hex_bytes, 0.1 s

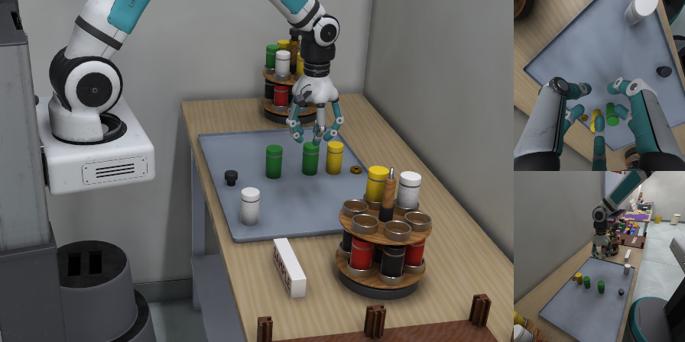R 150 693 1538, 0 100 -1, -22 1 98, 51, tips 0 -34 146, 32 -11 147, 20 27 147, -19 27 147, -32 -11 147. Base. Camera 873, 1 46 89, 100 -3 0

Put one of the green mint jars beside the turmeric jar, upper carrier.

8639158547E57F47B7AD5800800800800800800800800800800800800800800800800800800
